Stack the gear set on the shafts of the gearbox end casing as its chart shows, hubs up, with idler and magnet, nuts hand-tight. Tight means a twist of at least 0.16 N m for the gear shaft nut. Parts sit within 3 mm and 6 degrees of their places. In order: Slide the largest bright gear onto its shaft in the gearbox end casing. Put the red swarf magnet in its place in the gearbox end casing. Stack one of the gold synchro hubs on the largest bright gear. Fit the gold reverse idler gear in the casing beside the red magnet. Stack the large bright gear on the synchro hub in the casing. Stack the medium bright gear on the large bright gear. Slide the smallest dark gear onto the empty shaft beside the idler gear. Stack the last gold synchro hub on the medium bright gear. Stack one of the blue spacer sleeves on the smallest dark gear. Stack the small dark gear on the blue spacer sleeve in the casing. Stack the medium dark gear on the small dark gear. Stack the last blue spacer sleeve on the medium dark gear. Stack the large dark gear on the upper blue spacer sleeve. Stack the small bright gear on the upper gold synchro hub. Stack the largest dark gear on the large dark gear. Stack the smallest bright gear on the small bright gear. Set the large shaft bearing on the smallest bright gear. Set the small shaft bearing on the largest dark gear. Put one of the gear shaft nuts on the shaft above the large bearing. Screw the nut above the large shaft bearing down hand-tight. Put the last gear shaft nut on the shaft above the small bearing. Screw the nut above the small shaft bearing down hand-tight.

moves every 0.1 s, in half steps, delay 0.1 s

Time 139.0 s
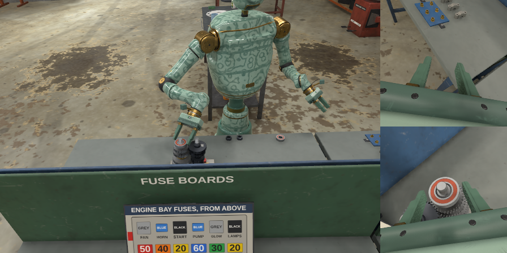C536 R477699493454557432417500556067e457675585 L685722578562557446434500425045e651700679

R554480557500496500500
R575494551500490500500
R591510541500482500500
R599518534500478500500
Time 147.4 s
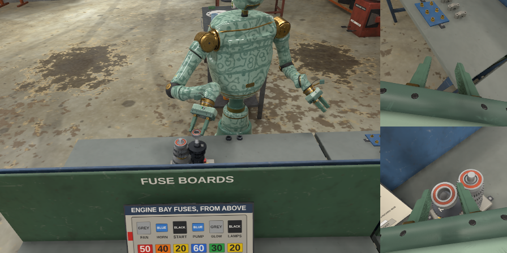C536 R494688492461557428412500547047e467681579 L685722578562557446434500425045e651700679

hold
hold
R502498501
hold
R502498501
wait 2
R498510490
R496524483
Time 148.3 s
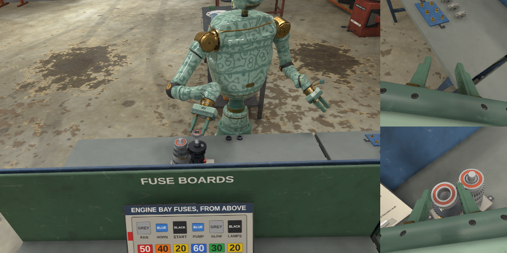C536 R495689492461557428412500547047e467681579 L685722578562557446434500425045e651700679

R496528489
R500526497
R502526501
R500526503
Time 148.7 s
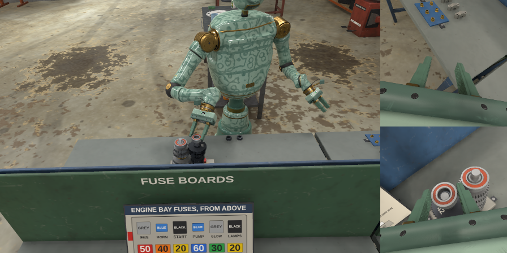C536 R494694489461557428412500547047e467680579 L685722578562557446434500425045e651700679

R500524503
R500524500
R500514500
R500502503
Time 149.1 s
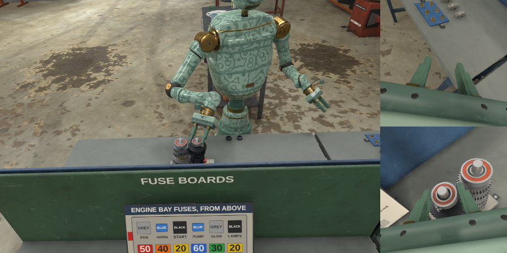C536 R494700489461557428412500547047e466681580 L685722578562557446434500425045e651700679

hold
hold
R500500500500502500512
hold
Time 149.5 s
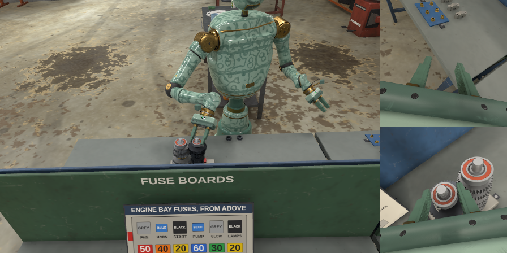C536 R494700490461557428412500547048e466681581 L685722578562557446434500425045e651700679

hold
hold
R507494514
R518482535
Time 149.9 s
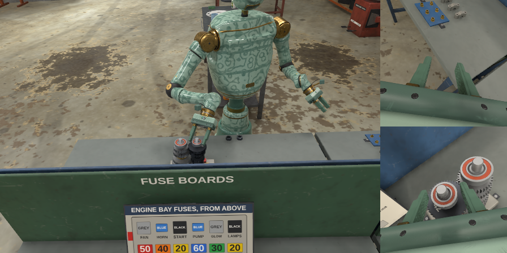C536 R495700491461557428412500548059e467682581 L685722578562557446434500425045e651700679

R530482555503496500500
R539490569508492499500
R545510571517486498500
R546532561524480499500
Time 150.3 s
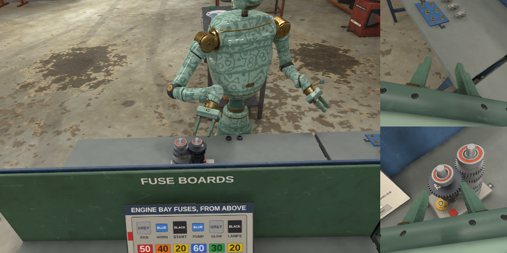C536 R502698503465561429410499543059e468685585 L685722578562557446434500425045e651700679

R544546554530478499500
R541548554530478499500
R542548556530476499500
R544548557530476499500
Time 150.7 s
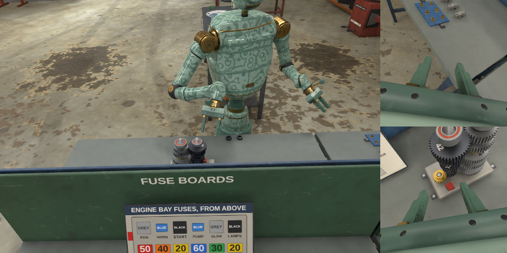C536 R511708515476575438404492527059e469688589 L685722578562557446434500425045e651700679

R542548556531476497500
R541546554531476497500
R542546556528476497500
R541546557528476497500
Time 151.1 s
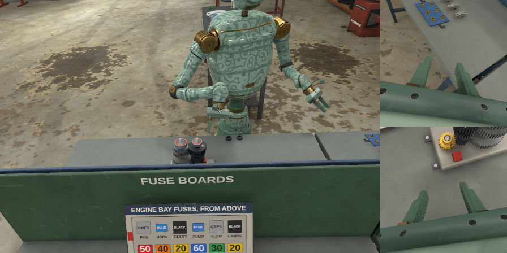C536 R521719527487588454401489506059e470690591 L685722578562557446434500425045e651700679

R541546557530476499500
R541546557530476499500
R541544557528476497500e517514504
R541544557529476496500e521514507
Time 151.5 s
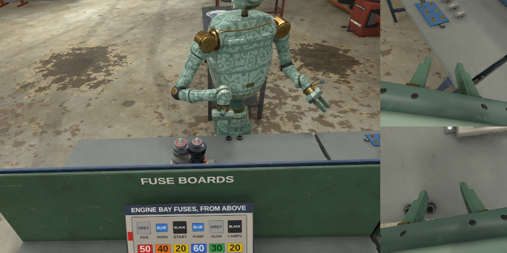C536 R530729540495596473401491486059e473692592 L685722578562557446434500425045e651700679

R538540555528476497500e522512502
R536538553527478499500e523512501
R528532544523482498500e520512501
R521522531515486497500
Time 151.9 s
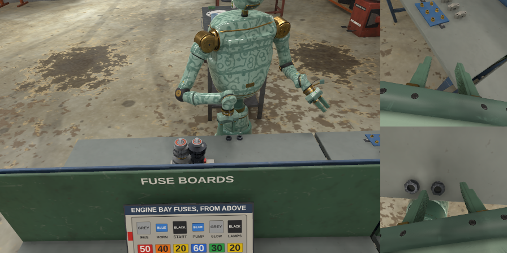C536 R538739552499600493405497468059e478695593 L685722578562557446434500425045e651700679

R513514519510492498500
R505504509
hold
R500500500500500500500
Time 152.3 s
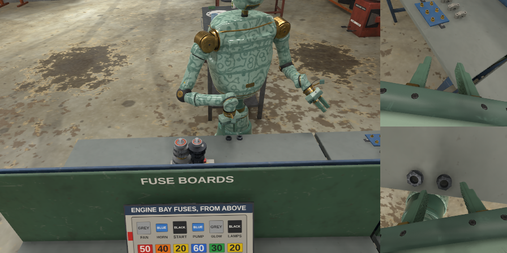C536 R540741555500600500407500463059e480696593 L685722578562557446434500425045e651700679

hold
hold
R500498500
R500502500500500500493
R500520500
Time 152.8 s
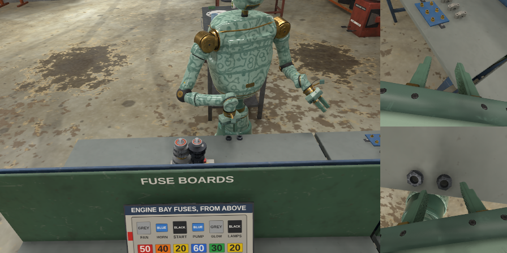C536 R540742555500600500407500463059e480696593 L685722578562557446434500425045e651700679

R500538500
R497542500
R499534502
R500520500
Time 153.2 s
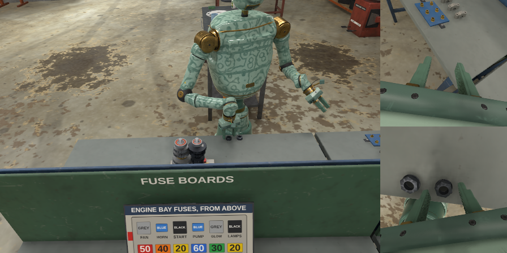C536 R540749555500600500407500463052e481697595 L685722578562557446434500425045e651700679

hold
hold
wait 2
R500500500500500500460
R500500500500500500460
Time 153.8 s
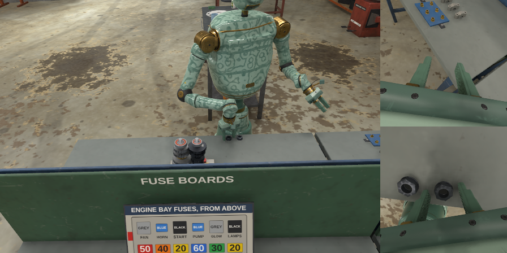C536 R540751555500600500407500463052e481697595 L685722578562557446434500425045e651700679

R500498500500500500462
hold
R500494500
R499472502e500498500
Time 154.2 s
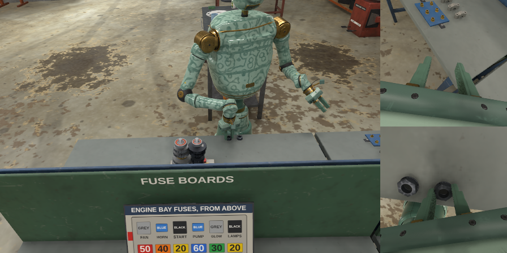C536 R540751555500600500407500463029e481697595 L685722578562557446434500425045e651700679

R496444499e495494491
R480426489500496500500e480482473
R463416475502492501500e465466458
R444424461502488501500e452454458
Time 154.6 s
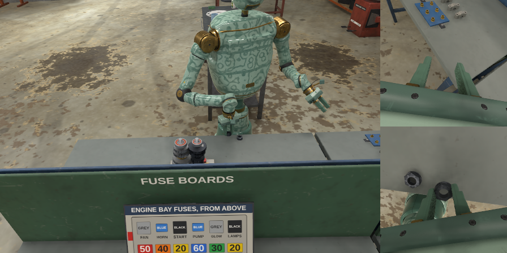C536 R538740554500600499408500462029e478695593 L685723578562557446434500425045e651700679

R428436452502486501500e443448466
R424442448500484500500e442446473
R425442446500484500500e448446478
R429444444500484500500e458448479
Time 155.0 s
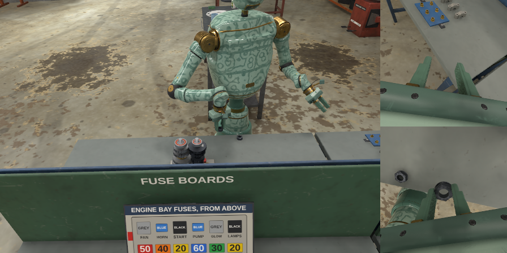C536 R524725544500600500412500452029e467684585 L685723578562557446434500425045e651700679

R430442440500484500500e465450476
R436442437500486500500e475456474
R441442433500484500500e484458472
R445442429499484502500e494460466
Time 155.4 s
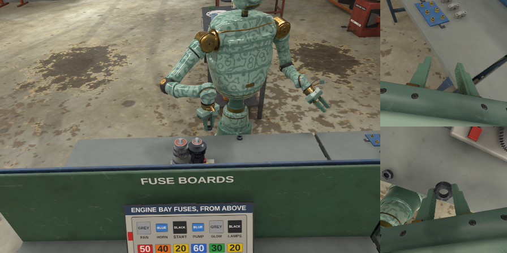C536 R509712531501600500418501442029e459674580 L685723578562557446434500425045e651700679

R449444427499484502500
R451444424497484500500
R453448422497484500500
R450452420499484502500e517466454
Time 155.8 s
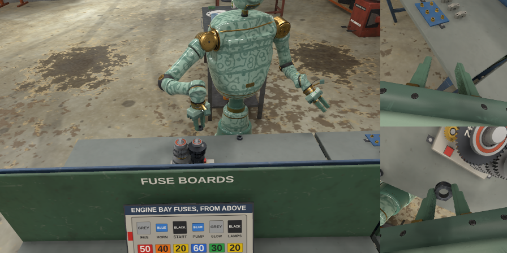C536 R497699515500600500427500432029e459665572 L685722578562557446434500425045e651700679

R448458418499484502500
R447470423497484500500
R451484431497486500500
R459494446497490503500
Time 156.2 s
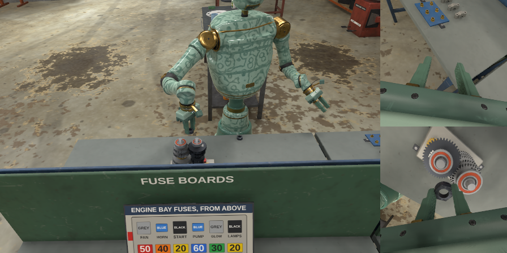C536 R485690497501600501435501424029e465659562 L685722578562557446434500425045e651700679

R471502463497492503500
R486504483
hold
hold
